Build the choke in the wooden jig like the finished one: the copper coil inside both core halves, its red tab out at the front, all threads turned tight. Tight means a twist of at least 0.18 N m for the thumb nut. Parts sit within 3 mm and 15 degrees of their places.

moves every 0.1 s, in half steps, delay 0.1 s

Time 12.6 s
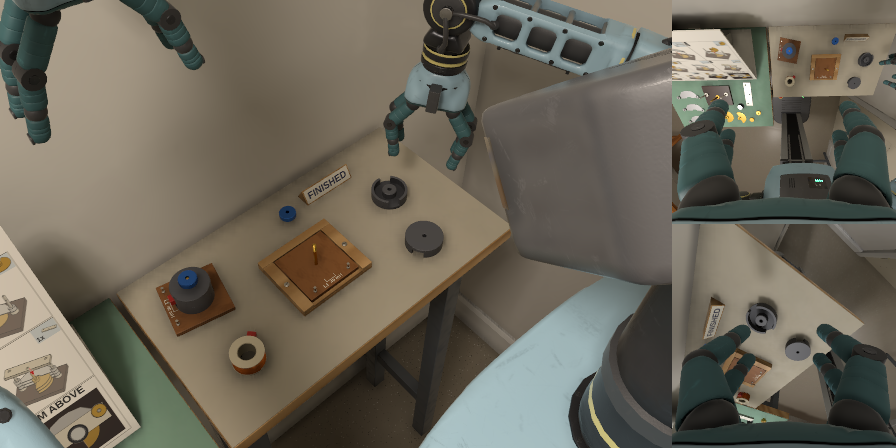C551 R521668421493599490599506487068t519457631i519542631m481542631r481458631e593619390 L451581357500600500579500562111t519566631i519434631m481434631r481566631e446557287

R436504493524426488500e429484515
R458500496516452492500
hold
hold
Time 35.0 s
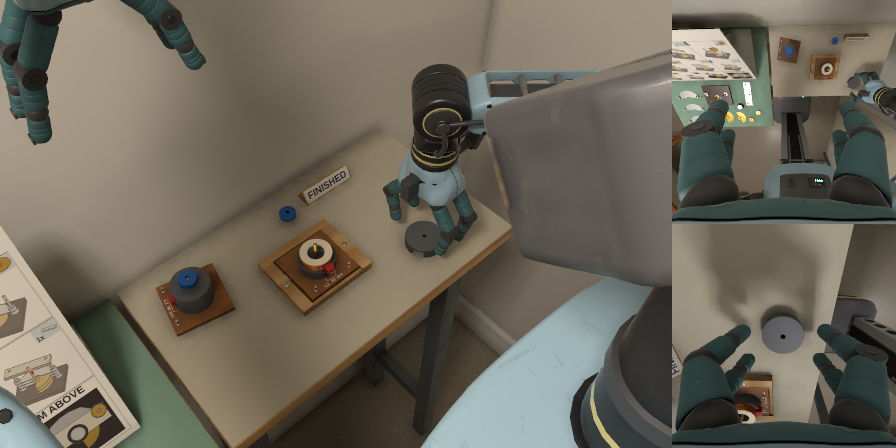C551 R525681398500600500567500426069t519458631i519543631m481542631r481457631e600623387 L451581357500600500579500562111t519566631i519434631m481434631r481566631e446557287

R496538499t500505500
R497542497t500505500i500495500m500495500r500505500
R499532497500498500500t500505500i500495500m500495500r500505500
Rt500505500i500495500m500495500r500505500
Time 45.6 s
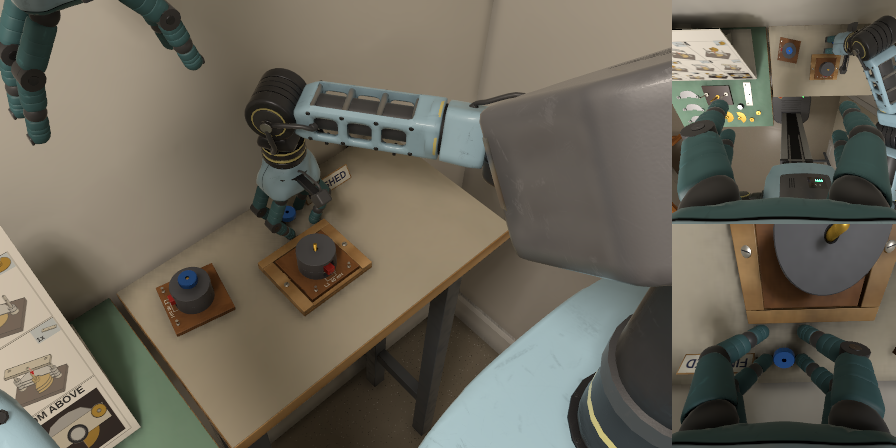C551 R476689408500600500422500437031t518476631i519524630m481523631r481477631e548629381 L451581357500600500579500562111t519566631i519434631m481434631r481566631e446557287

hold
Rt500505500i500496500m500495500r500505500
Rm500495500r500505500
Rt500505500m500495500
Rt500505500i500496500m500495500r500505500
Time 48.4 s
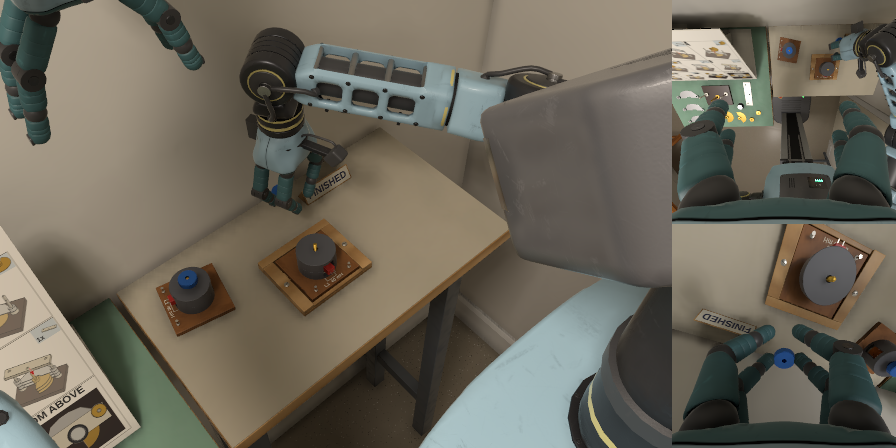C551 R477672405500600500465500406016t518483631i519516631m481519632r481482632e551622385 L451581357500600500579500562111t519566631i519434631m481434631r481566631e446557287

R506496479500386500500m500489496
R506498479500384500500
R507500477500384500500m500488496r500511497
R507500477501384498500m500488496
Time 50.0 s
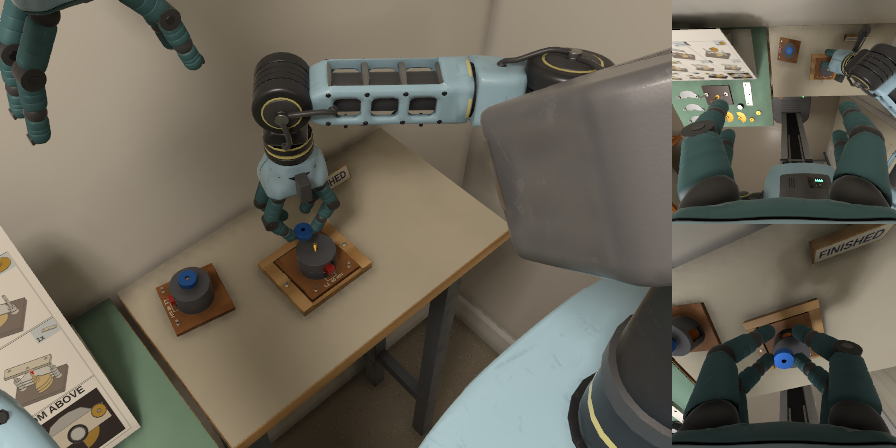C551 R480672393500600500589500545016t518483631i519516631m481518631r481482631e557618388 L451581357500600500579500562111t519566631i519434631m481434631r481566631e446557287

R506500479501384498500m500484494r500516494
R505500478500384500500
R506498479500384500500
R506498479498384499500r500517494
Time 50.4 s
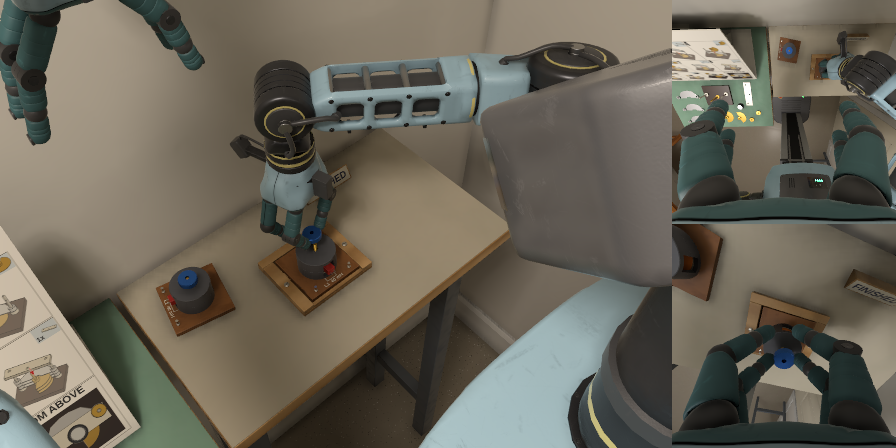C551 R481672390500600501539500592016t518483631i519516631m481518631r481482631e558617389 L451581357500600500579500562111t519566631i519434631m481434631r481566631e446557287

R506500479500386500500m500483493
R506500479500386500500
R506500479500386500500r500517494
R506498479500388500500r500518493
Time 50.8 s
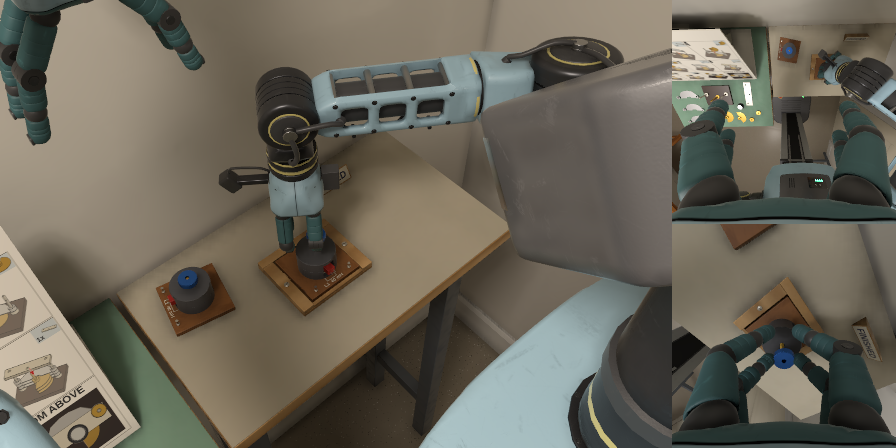C551 R482672387500600500479500598016t518483631i519516631m481518631r481482631e558616389 L451581357500600500579500562111t519566631i519434631m481434631r481566631e446557287

R506500479501392498500m500482493
R505498483500412500500r500519493
R503500486500434500500
R503500493500460500500
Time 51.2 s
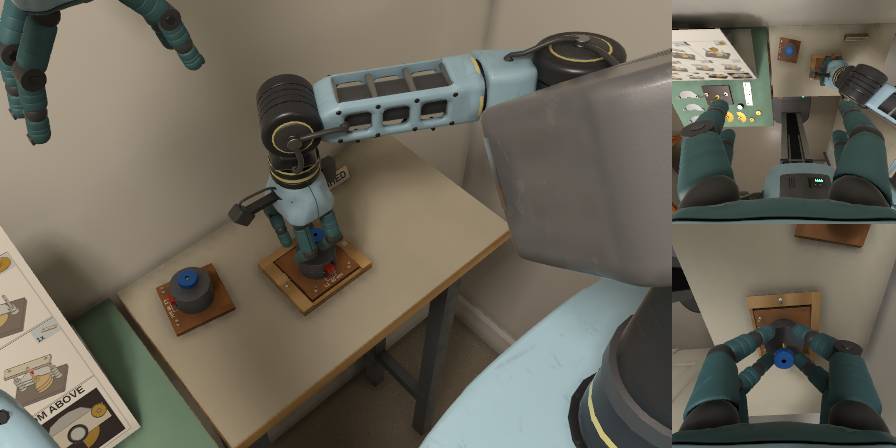C551 R482672384500600500434499575016t518483631i519516631m481518631r481482631e559615390 L451581357500600500579500562111t519566631i519434631m481434631r481566631e446557287

R502500494m500481493
Rr500520492
hold
R501498498
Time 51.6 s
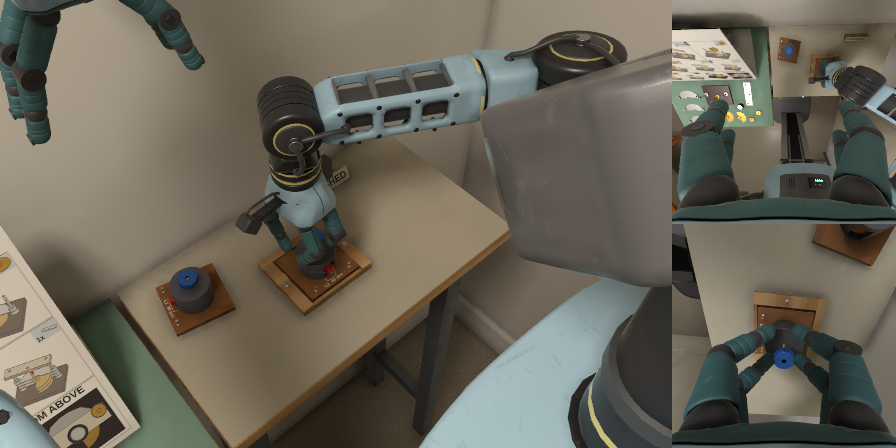C551 R482673384500600500427499569016t518483631i519516631m481518631r481482631e559615390 L451581357500600500579500562111t519566631i519434631m481434631r481566631e446557287

Rr500521492
Rm500480492
hold
Rm500479492
hold
Rr500521491
Rr500522491
Rm500478491
R501502498
R501504496
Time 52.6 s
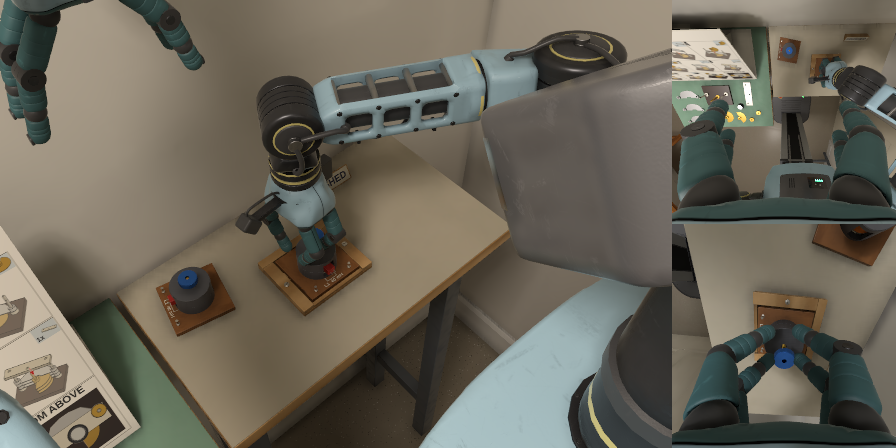C551 R482672384500600500427500569016t518483631i519516631m481518632r481482632e559615390 L451581357500600500579500562111t519566631i519434631m481434631r481566631e446557287

R501510496
R501512498m500477490r500523490
R501514498
R501514498
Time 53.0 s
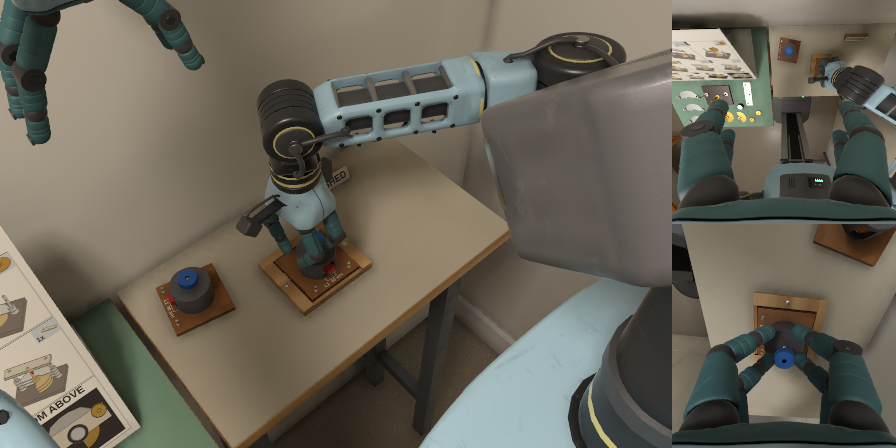C551 R482674384500600500427500569016t518483631i519516631m481518632r481482632e559615389 L451581357500600500579500562111t519566631i519434631m481434631r481566631e446557287

R501514498m500476490
R501512498
Rm500476489
Rr500524489
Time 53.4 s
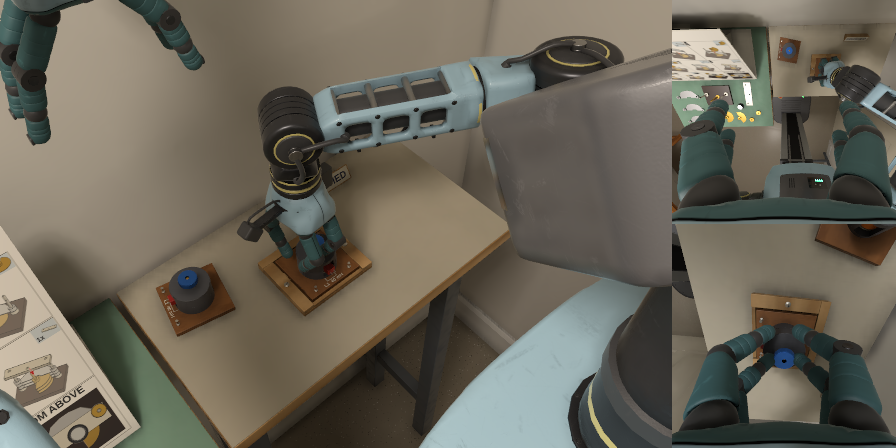C551 R482676384500600500427500569016t518483631i519516631m481518632r481482632e559616389 L451581357500600500579500562111t519566631i519434631m481434631r481566631e446557287

Rm500476489
hold
Rm500475489
Rr500525489
R501502498500504500500
R500502500500516500500m500475488
R497502503498538499500
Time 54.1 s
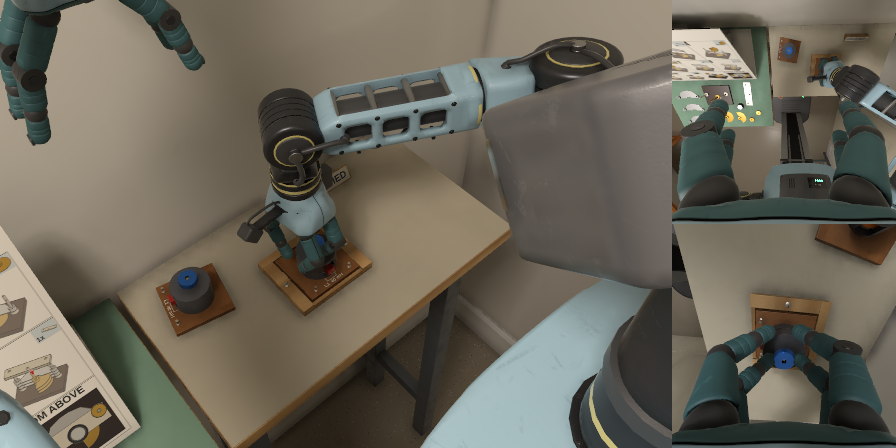C551 R482676384500600501429499570016t518483631i519516631m481518632r481482631e558616389 L451581357500600500579500562111t519566631i519434631m481434631r481566631e446557287

R495500507498566499500m500474488r500525488
R494500510500598500500e494518493
R495502517500626500500r500526488e494518493
R498502521500646500500
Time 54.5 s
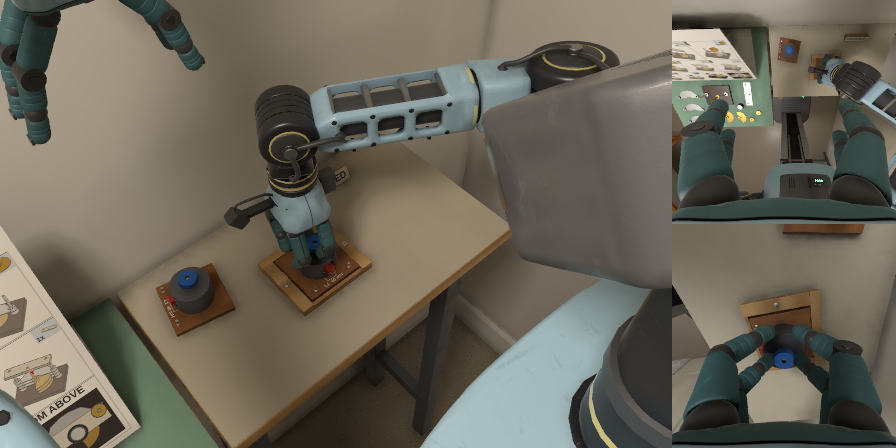C551 R481676385501600500465500594016t518483631i519516631m481518631r481482631e557618388 L451581357500600500579500562111t519566631i519434631m481434631r481566631e446557287

R502500522501656503500m500474487
R506502522502662501500
R511502520502664501500m500473487r500526487
R517502518500664500500r500527487
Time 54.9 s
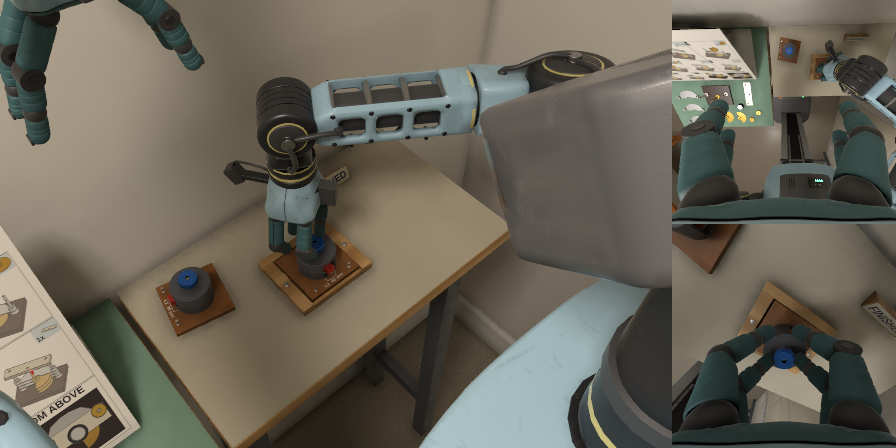C551 R481676389500600500537500593016t518483631i519516631m481518631r481483631e558619388 L451581357500600500579500562111t519566631i519434631m481434631r481566631e446557287

R520502515500664500500
R524502510500664500500
R526500506502664501500
R526502500502664501500m500472487
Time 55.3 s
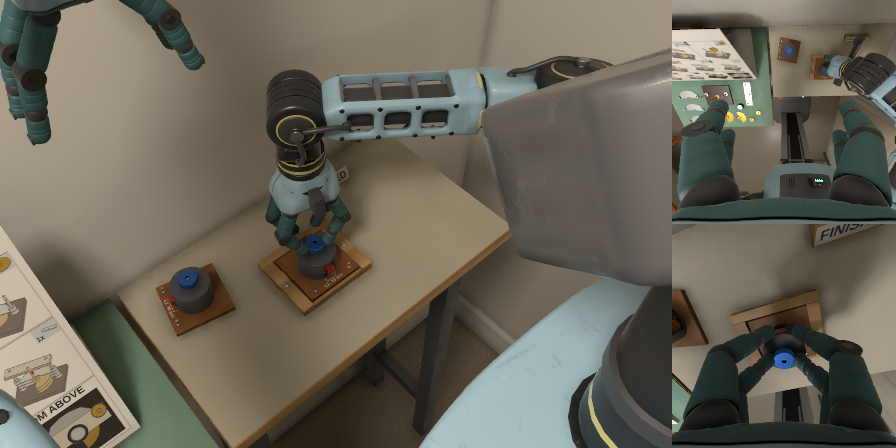C551 R484676391500600500598500521016t518483631i519516631m481518631r481483631e561622388 L451581357500600500579500562111t519566631i519434631m481434631r481566631e446557287

R526502493500664500500m500472486
R524502488500664500500
R521502485500664500500r500528486
R519502480500664500500
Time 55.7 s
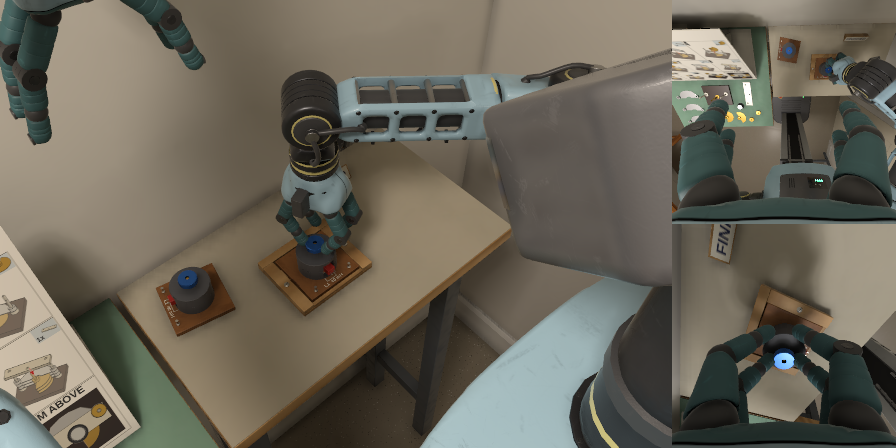C551 R488677390499600500579500438016t518483631i519516631m481518631r481483631e565625388 L451581357500600500579500562111t519566631i519434631m481434631r481566631e446557287

R514502476500664500500
R509502473498664499500m500471486
R504502474498662499500
R498502473498662499500r500529486e488536482
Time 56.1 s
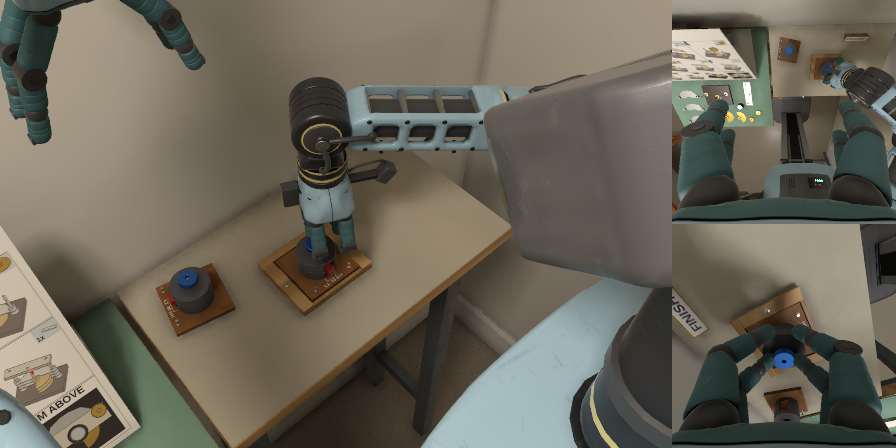C551 R490677387499600500503500400016t518483631i519516631m481517631r481482631e566629387 L451581357500600500579500562111t519566631i519434631m481434631r481566631e446557287

R493502475500664500500
R489502478500658500500m500471485
R486502481500644500500r500529485
R486502486498622499500m500470485
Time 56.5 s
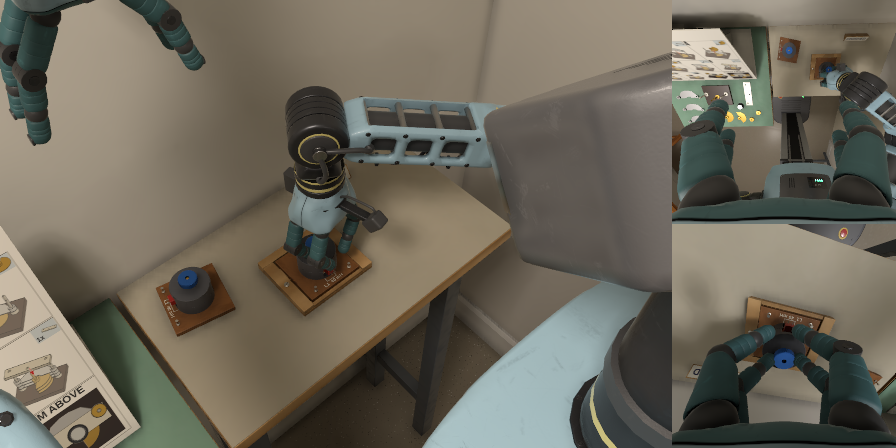C551 R488677384500600501428500431016t518483631i519516631m481517631r481483631e564634384 L451581357500600500579500562111t519566631i519434631m481434631r481566631e446557287

R489502491498592499500
R494502493498562499500r500530485
R495502496500536500500
R499502497
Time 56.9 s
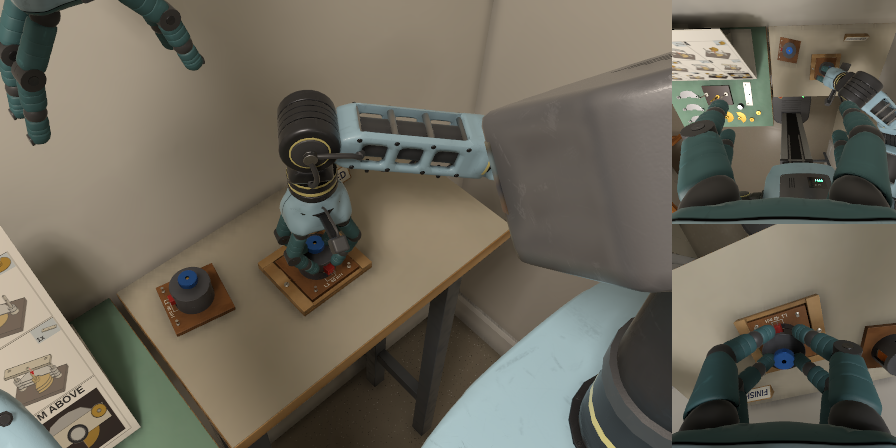C551 R487677383500600500406500466016t518483631i519516631m481517631r481483631e562636382 L451581357500600500579500562111t519566631i519434631m481434631r481566631e446557287

hold
Rm500469484r500530484
hold
Rr500531484
R501500498500500500500
hold
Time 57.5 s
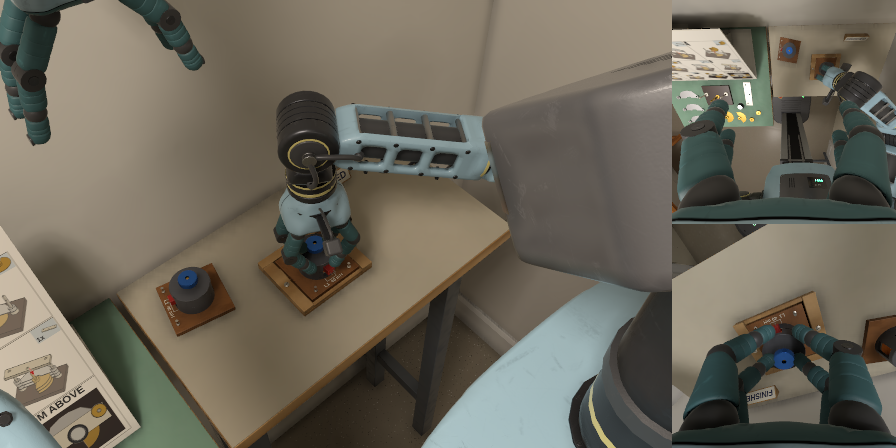C551 R487677383500600501405500470016t518483631i519516631m481517631r481483631e562636382 L451581357500600500579500562111t519566631i519434631m481434631r481566631e446557287

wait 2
R501500498500496500500t500491500i500509500m500477487r500523487
R503500499500494500500t500489500i500512500m500481488r500519488
R504500500500482500500m500483489r500517489
R506500500500468500500m500485491r500515490
R509496504500440500500m500486492r500514492
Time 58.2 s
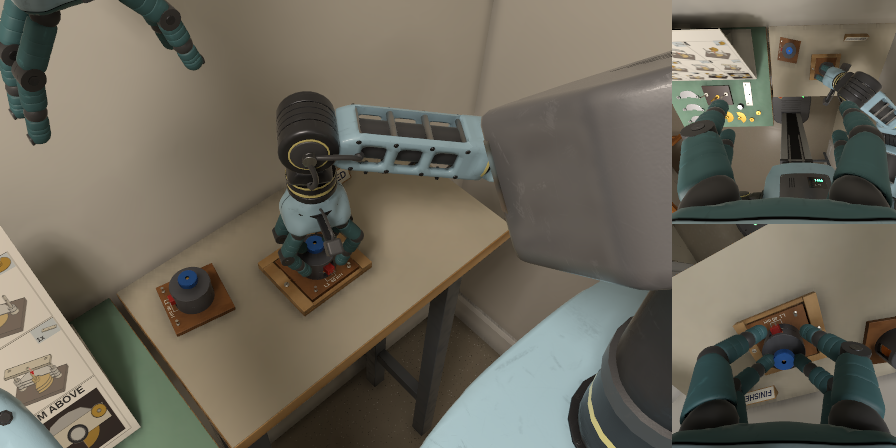C551 R487677383500600500406500465037t518473631i519527631m481518629r481482629e562636382 L451581357500600500579500562111t519566631i519434631m481434631r481566631e446557287

R512494507500414500500m500488494r500512494
R513492512500384500500m500490495r500510495
R511492515500364500500m500491496r500509496
R506494517500352500500m500493497r500507497
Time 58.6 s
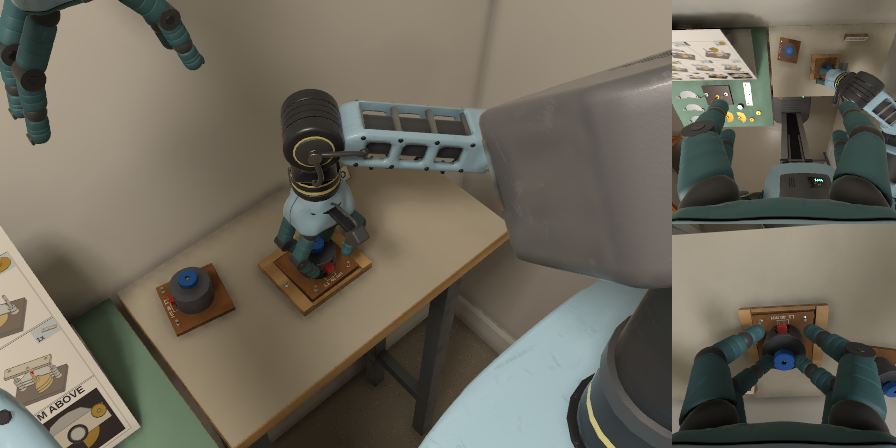C551 R488677384500600500432500426039t518472631i519528631m481518628r481482628e564633385 L451581357500600500579500562111t519566631i519434631m481434631r481566631e446557287

R499494519500346500500m500495499r500505499
R493496517500344500500m500496499r500504499
R488496513502342501500m500498500r500502500
R487498506502342501500m500499500r500500501
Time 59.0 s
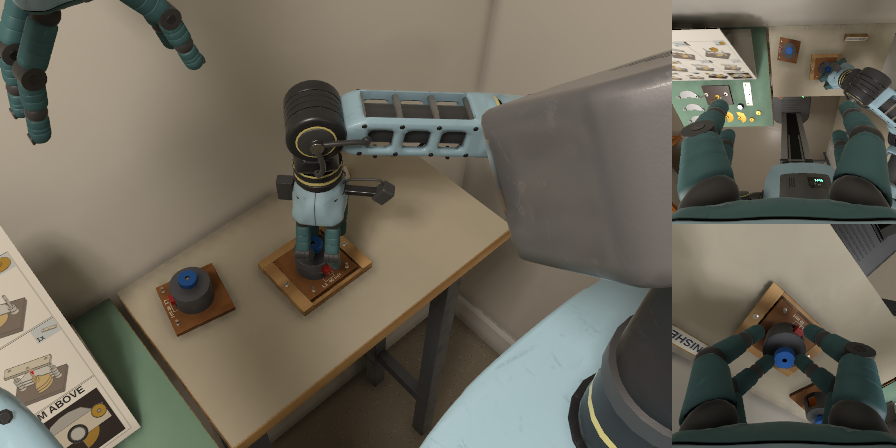C551 R488676387500600500497500400039t518472631i519528631m481519628r481481628e565629387 L451581357500600500579500562111t519566631i519434631m481434631r481566631e446557287

R487498501502342501500m500501501r500498501
R489498496500342500500m500504502r500497502
R492498493500342500500m500508502r500496502
R496498490500342500500m500508502r500493502
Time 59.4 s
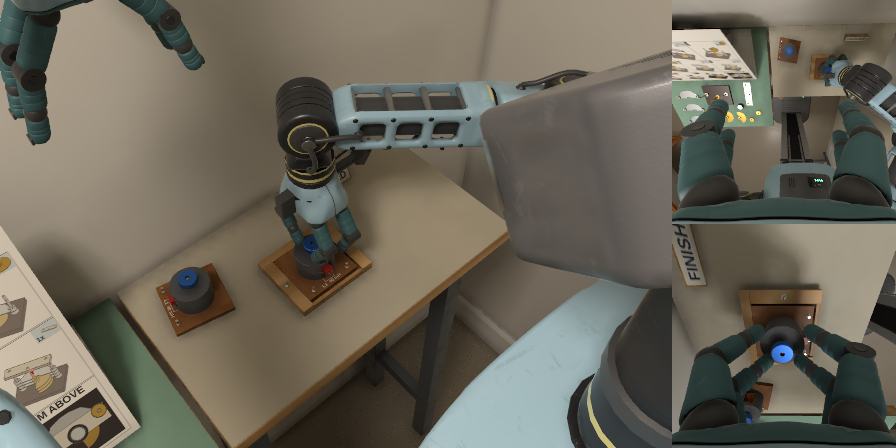C551 R486676388500600500579500439039t518472631i519528631m481520630r481479630e562625388 L451581357500600500579500562111t519566631i519434631m481434631r481566631e446557287

R500498489500342500500r500494501
R503500488500342500500
R508500490500342500500m500502500r500497500
R512498492500342500500
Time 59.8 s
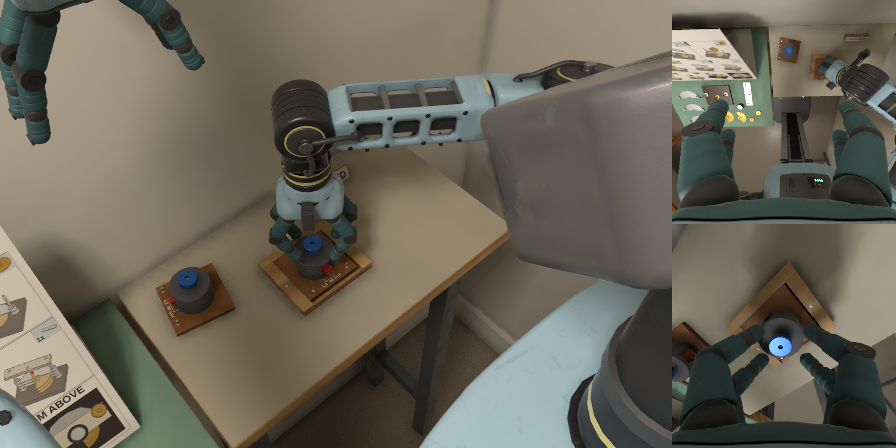C551 R486676386500600500598500519039t518472631i519528631m481527631r481473631e562622389 L451581357500600500579500562111t519566631i519434631m481434631r481566631e446557287

R515498495500342500500
R517498500500342500500
R517498505500342500500
R515500510500342500500
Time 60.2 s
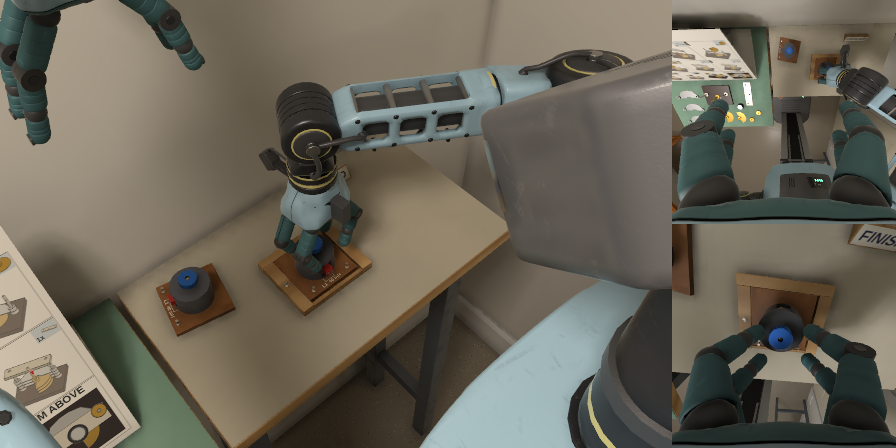C551 R488676386500600500551500586039t518472631i519528631m481528631r481472631e565619390 L451581357500600500579500562111t519566631i519434631m481434631r481566631e446557287

R513500516500342500500
R507498520500342500500
R499498519500342500500
R492498520500342500500
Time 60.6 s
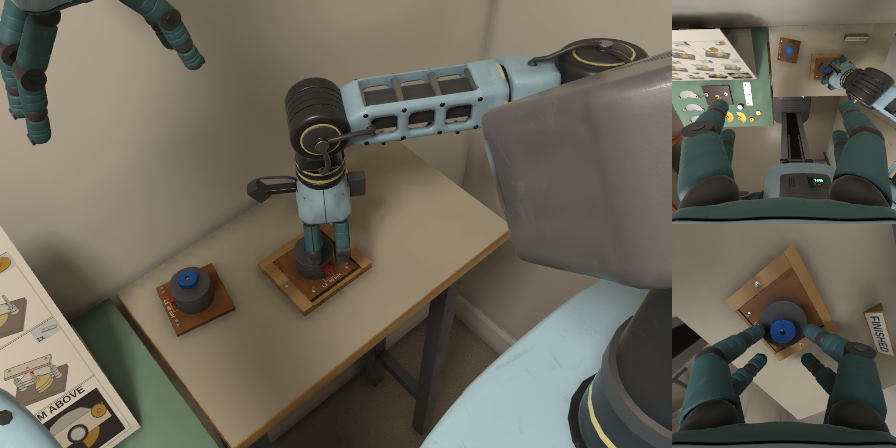C551 R489676388500600500469500595039t518472631i519528631m481528631r481472631e566617391 L451581357500600500579500562111t519566631i519434631m481434631r481566631e446557287

R485498516500344500500
R483498510501354498500
R483498506500372500500
R484498502500400500500
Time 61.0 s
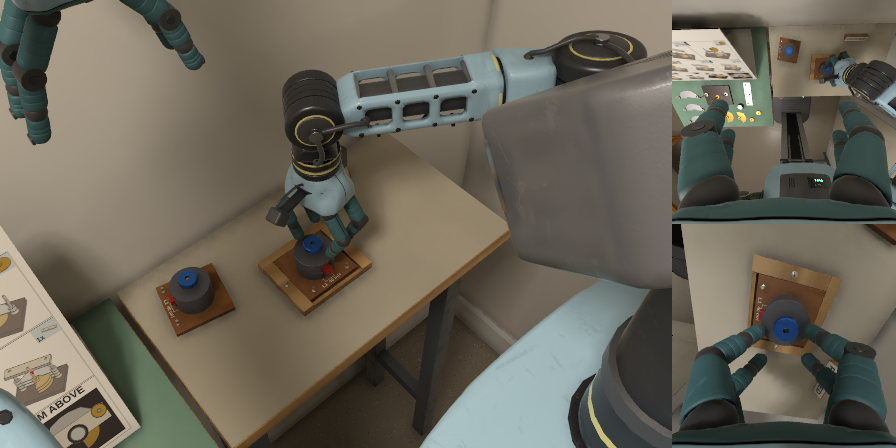C551 R487676391500600500410500543039t518472631i519528631m481528631r481472631e563615391 L451581357500600500579500562111t519566631i519434631m481434631r481566631e446557287

R488500497500426500500e475432503
R496500499e479418504
Re488428504
hold
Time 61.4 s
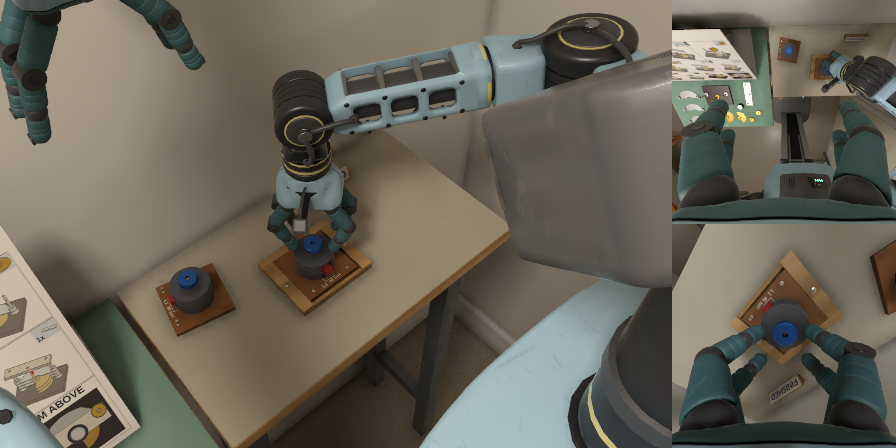C551 R485676391500600500400500505039t518472631i519528631m481528631r481472631e561606391 L451581357500600500579500562111t519566631i519434631m481434631r481566631e446557287

R502498501500498500500
hold
hold
R501498498500512500500t500504500i500496500m500496500r500504500
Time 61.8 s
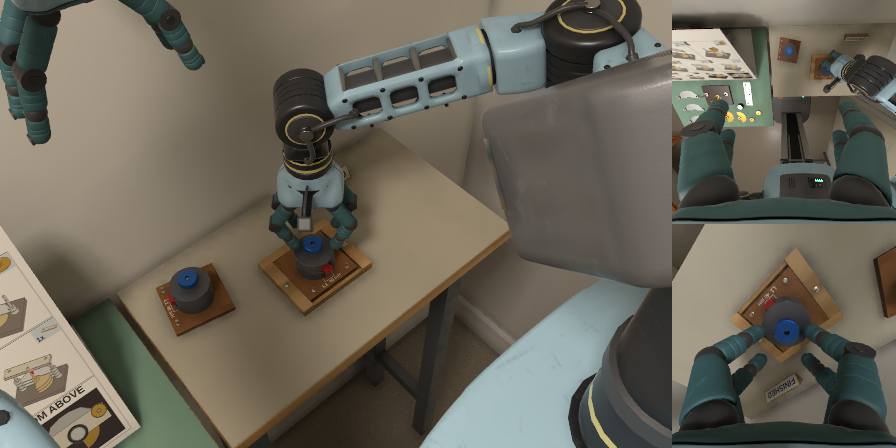C551 R485676392500600500400500503039t518472631i519528631m481528631r481472631e560604391 L451581357500600500579500562111t519566631i519434631m481434631r481566631e446557287

R503498499500526500500t500511500i500488500m500488500r500512500
R507498499500554500500
R512498496500582500500t500511500i500488500m500488500r500512500
R516498492500612500500t500499500i500499499m500499499r500501499
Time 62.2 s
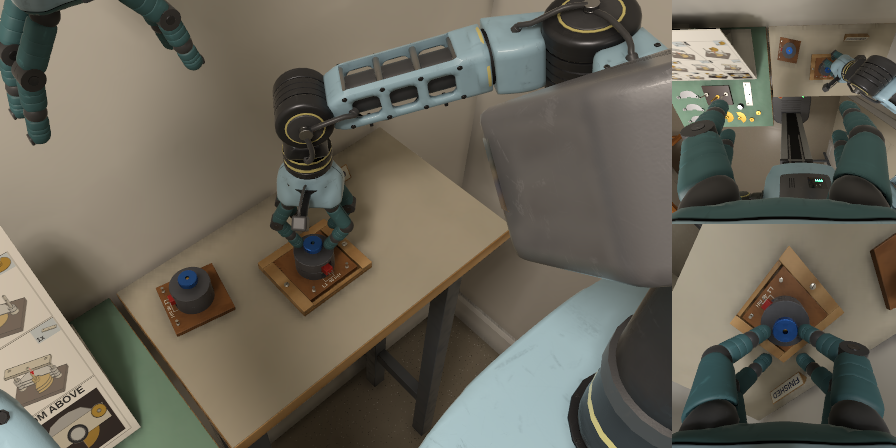C551 R486676392500600500402500520022t518481631i519520631m481518631r481482631e561604391 L451581357500600500579500562111t519566631i519434631m481434631r481566631e446557287

R520500487500636500500t500502498i500494497m500497498r500503498
R518500481500650500500t500503498i500493497m500497498r500503498
R515500478500656500500t500506498i500491497m500494498r500506498e512498503
R512498477500658500500i500492498e504494501
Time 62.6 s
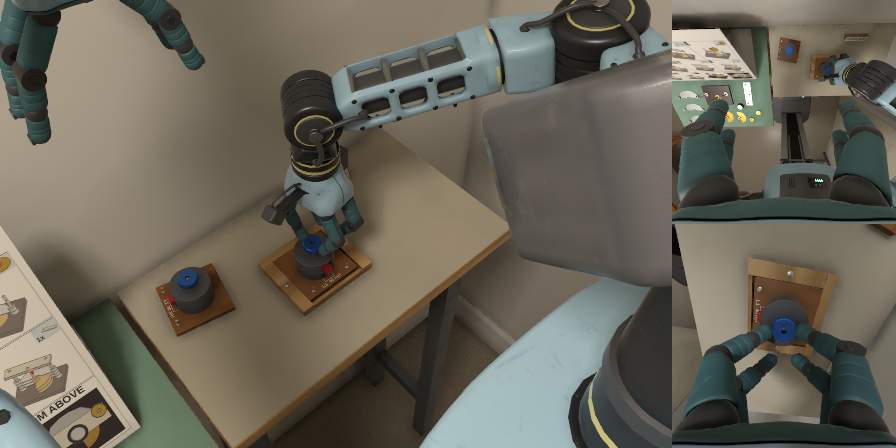C551 R489676390500600500438500579021t518481630i519519631m481514629r481486629e564604392 L451581357500600500579500562111t519566631i519434631m481434631r481566631e446557287

R506498474500660500500
R500498474500660500500
R495500474500660500500
R490500477500660500500
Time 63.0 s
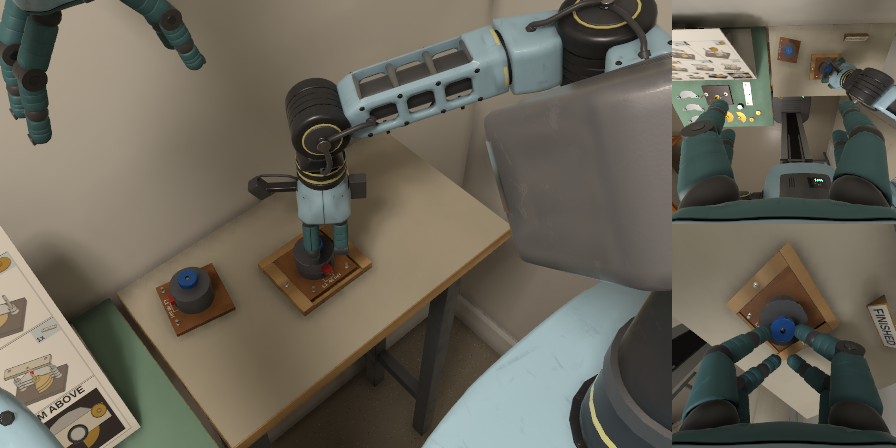C551 R490676386500600500518500598021t518481631i519518631m481511628r481489628e564604392 L451581357500600500579500562111t519566631i519434631m481434631r481566631e446557287

R487500480500660500500
R481500484500660500500
R478500489500660500500
R476500495500660500500
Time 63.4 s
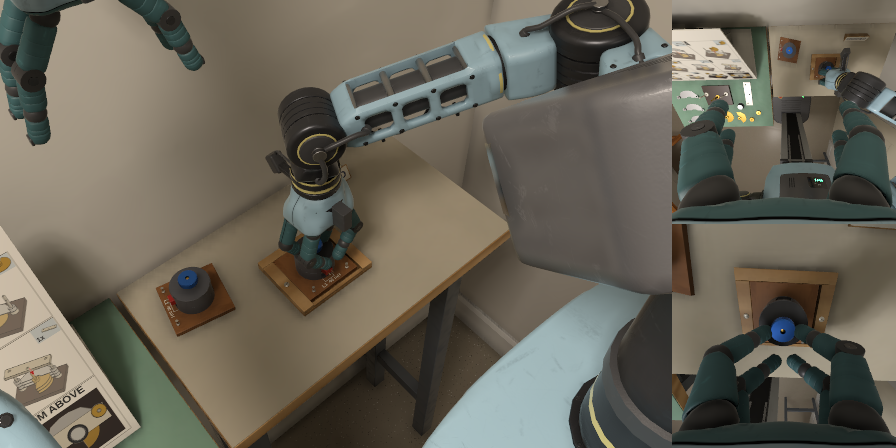C551 R487676383500600500586500551021t518481631i519518631m481511628r481489628e561605391 L451581357500600500579500562111t519566631i519434631m481434631r481566631e446557287

R477500499500660500500e471500492
R478500502500660500500
R478498506502660501500
R480498511502660501500
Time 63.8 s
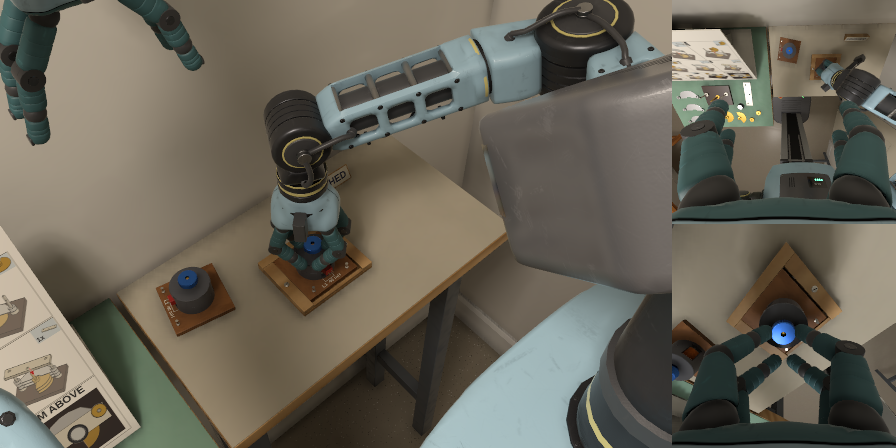C551 R483676383500600500595500469021t518481630i519518631m481511628r481489628e557605391 L451581357500600500579500562111t519566631i519434631m481434631r481566631e447558287

R483498515500660500500
R488500519500660500500
R491500522500660500500
R497500523500660500500
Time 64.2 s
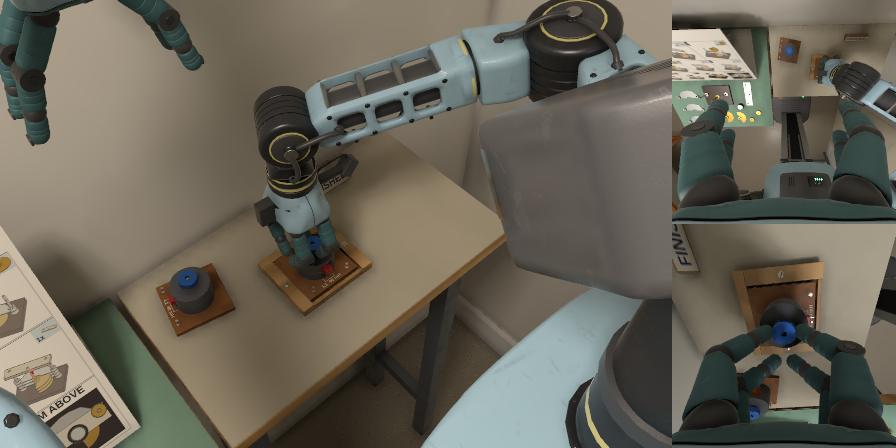C551 R481676385500600500539500408021t518482630i519519631m481511628r481489628e555605390 L451581357500600500579500562111t519566631i519434631m481434631r481566631e447558287

R503500525500660500500
R508500523502660501500
R513500522502658501500
R515498517502646501500e514496503
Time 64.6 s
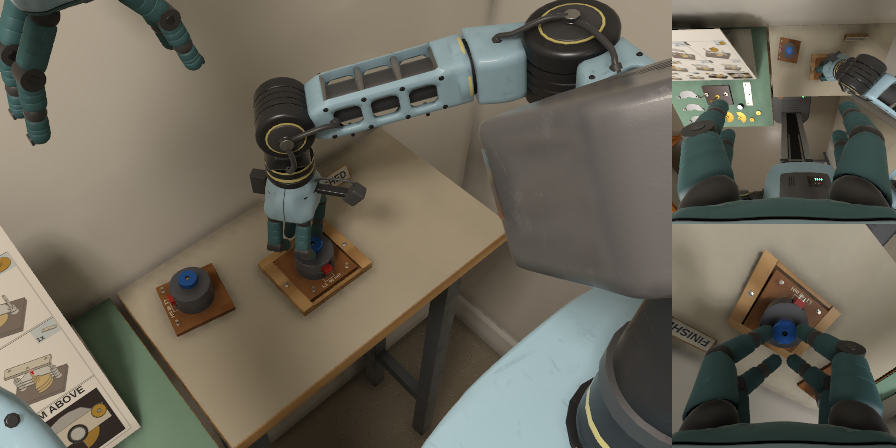C551 R481677389500600500456500410021t518482630i519519631m481511628r481489628e556606390 L451581357500600500579500562111t519566631i519434631m481434631r481566631e447558287

R516500513500628500500e514494503
R513500510500600500500
R512500507500574500500
R507498503500544500500
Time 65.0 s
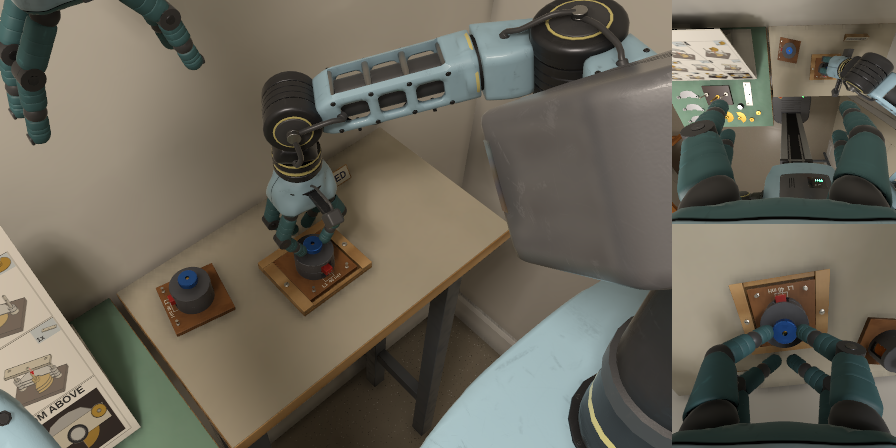C551 R483677391500600500410500457021t518482630i519519631m481511628r481489628e558605391 L451581357500600500579500562111t519566631i519434631m481434631r481566631e446557287

hold
hold
hold
hold
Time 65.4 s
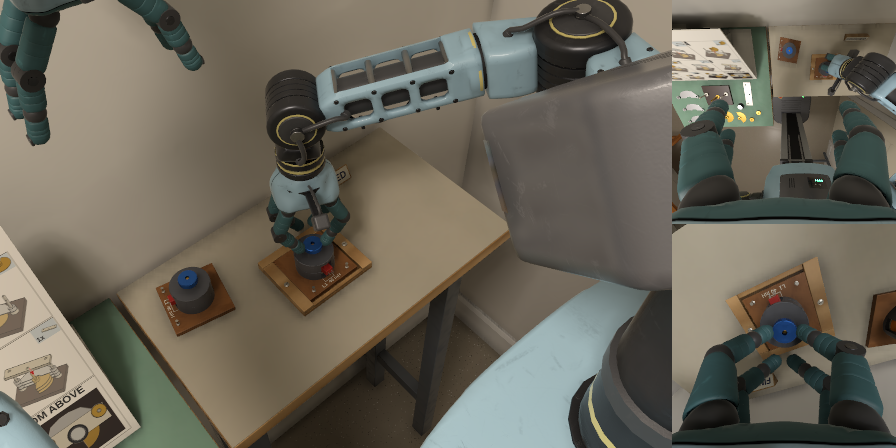C551 R483677391500600500405500470021t518482630i519519631m481511628r481489628e558605391 L451581357500600500579500562111t519566631i519434631m481434631r481566631e446557287

hold
R500498500502488501500t500502500i500495499
R498498499502474501500t500501500i500501500
R493498495500446500500t500498500i500502500m500502500r500498500
R490498492500418500500t500496500i500504500m500505501r500495501
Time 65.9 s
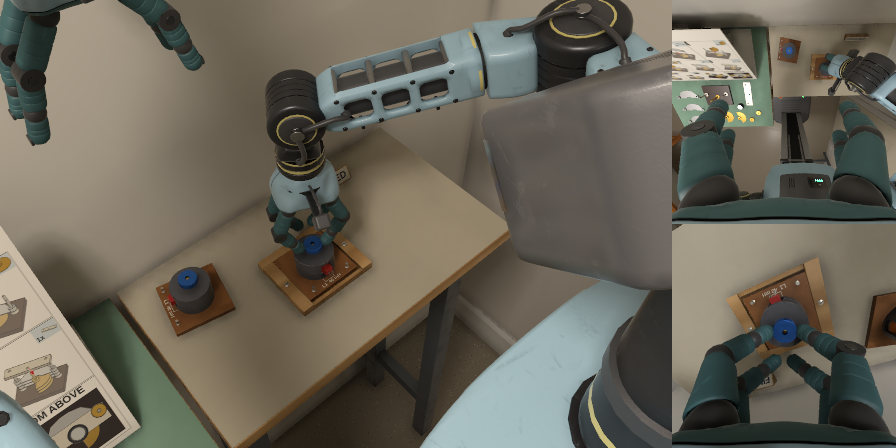C551 R483676391500600500407500463022t518482631i519521631m481511628r481489628e558605391 L451581357500600500579500562111t519566631i519434631m481434631r481566631e446557287

R487498488500390500500t500492500i500506500m500510501r500490501
R487498484500368500500t500494501m500511502r500489502
R487498478500356500500i500502500m500510502r500490502
R491498475500350500500t500499500
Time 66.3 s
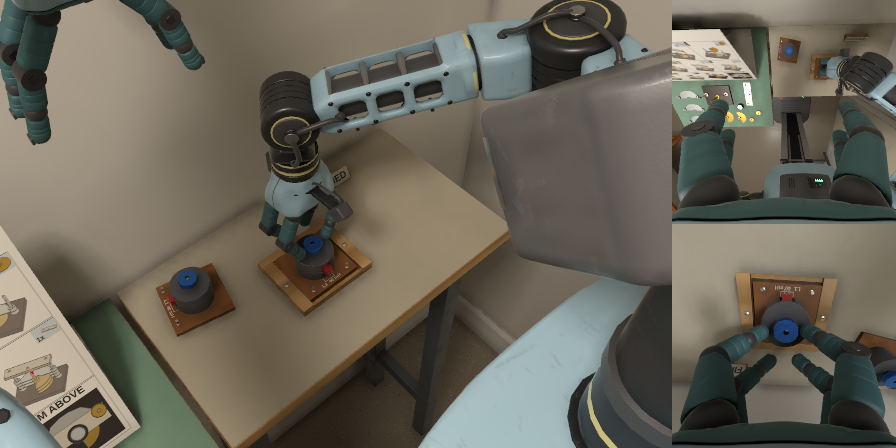C551 R481676390500600500442500418035t518475631i519526631m481520630r481480630e556606390 L451581357500600500579500562111t519566631i519434631m481434631r481566631e446557287

R495498474500348500500m500504501r500496501
R500498474500346500500
R506498474500346500500
R510500476500346500500m500501500r500499500
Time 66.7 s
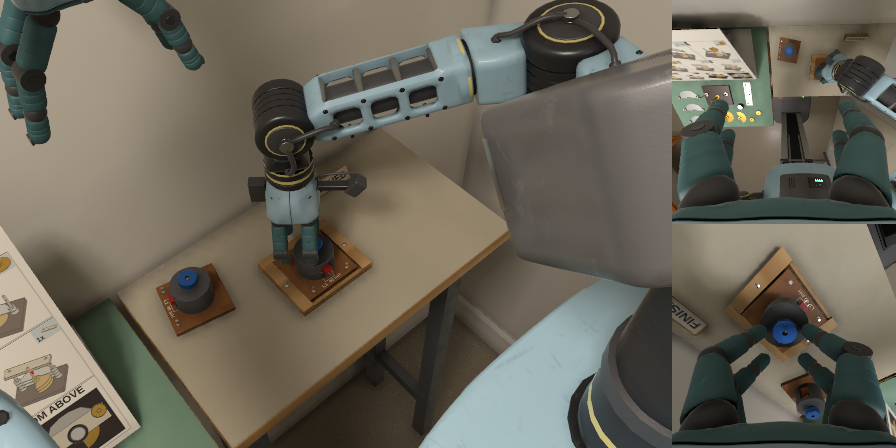C551 R480676386500600500520500402035t518475631i519526631m481525631r481475631e555606390 L451581357500600500579500562111t519566631i519434631m481434631r481566631e446557287

R515500478500346500500e507494503
R518500481500346500500e509494504
R521498485500346500500e513490505
R523498490500346500500
